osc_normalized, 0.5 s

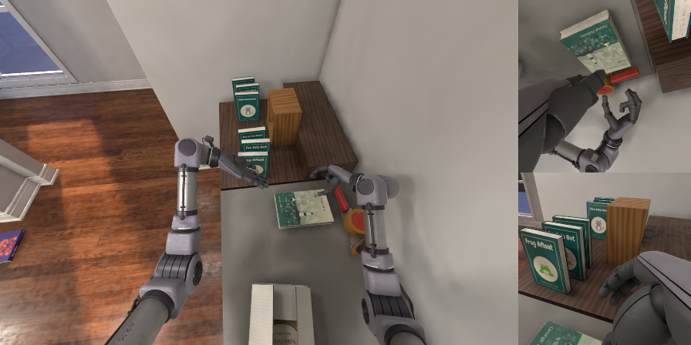R 584 -225 185, -5 56 -83, 99 15 4, 61, tips 15 8 124, 24 84 125, 5 84 125, -11 40 66, -27 37 60. L 608 -9 335, 24 -93 27, 36 34 87, 30, tips 56 -104 74, 30 -143 97, 5 -154 102, -20 -144 98, -44 -123 85. Base. Head 0 58. Camera 229 0 837, 53 0 -85, 0 -100 0

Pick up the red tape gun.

[0.023, -0.237, -0.220, -0.182, 0.312, -0.418, -0.21, 0.000, -0.007, 0.001, -0.002, -0.005, 0.000, 0.000, 0.000, 0.000, 0.000, 0.000, 0.006, 0.000, 0.000, 0.001, 0.000, 0.000, 0.000, 0.000, 0.000, 0.000, 0.38, 0.000, 0.000, 0.000, 0.000, 0.000, 0.000, 0.000, 0.000, 0.000, 0.000, 0.000, 0.000, 0.000, 0.000, 0.000, 0.000, 0.000, 0.000, 0.000, 0.000]
